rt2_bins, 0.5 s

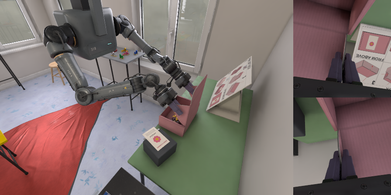R 721 -92 962, 82 -2 -57, 2 100 0, 7. L 717 109 960, 81 5 -58, -6 100 0, 9. Base. Camera 871 -564 1420, -47 63 -62, 81 59 -2

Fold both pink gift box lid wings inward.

0 128 128 128 129 129 125 222 128 128 128 128 128 129 230 128 128 128
